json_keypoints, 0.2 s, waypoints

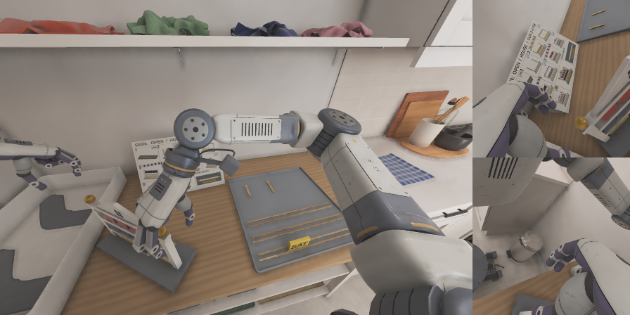R 344 22 325, 0 0 -100, -53 85 0, 59, tips 15 10 125, 24 84 125, 6 84 125, -10 40 66, -21 39 60. L 635 318 335, 0 0 -100, -53 85 -1, 59, tips 15 -10 124, 24 -84 125, 6 -84 125, -10 -40 66, -21 -39 60. Base. Head -22 35. Camera 131 -33 645, 76 -30 -57, -37 -93 0
{"right": {"points": [343.5, 21.5, 445.2, 365.0, -11.9, 325.2, 322.9, 55.5, 325.2], "thumb": [15.4, 9.8, 124.9], "index": [23.9, 84.4, 125.4], "middle": [6.0, 84.1, 125.4], "ring": [-9.9, 40.4, 65.9], "little": [-21.5, 39.1, 59.7]}, "left": {"points": [634.1, 318.2, 454.8, 613.6, 351.3, 334.5, 655.7, 284.2, 335.0], "thumb": [14.9, -9.8, 124.4], "index": [23.9, -83.9, 125.4], "middle": [6.1, -84.1, 125.2], "ring": [-9.9, -40.4, 65.8], "little": [-21.0, -39.4, 59.6]}, "base": [0.0, 0.0, 0.000], "head": [-0.377, 0.612]}

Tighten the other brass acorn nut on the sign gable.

{"right": {"points": [325.8, 10.7, 452.2, 346.6, -23.1, 332.1, 304.4, 44.5, 332.2], "thumb": [15.4, 9.7, 124.9], "index": [23.9, 84.2, 125.9], "middle": [6.0, 84.2, 125.3], "ring": [-9.9, 40.4, 65.1], "little": [-21.3, 39.1, 59.9]}, "left": {"points": [635.2, 320.0, 455.5, 614.5, 353.2, 335.3, 656.6, 286.2, 335.6], "thumb": [14.9, -9.6, 124.4], "index": [23.8, -84.1, 125.4], "middle": [6.1, -84.2, 125.2], "ring": [-9.9, -40.1, 65.5], "little": [-20.8, -39.5, 59.7]}, "base": [0.0, 0.1, 0.000]}
